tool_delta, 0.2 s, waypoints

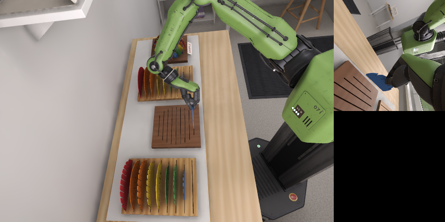R 1 695 448, 6 83 -56, 99 -13 -7, 0, tips 15 42 124, 16 54 126, 6 44 67, -10 41 60. Base. Camera 843, -13 84 53, 99 15 0

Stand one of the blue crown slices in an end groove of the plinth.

R512497518500500500500t501507498i501493498m500500500r500500500 B500500500
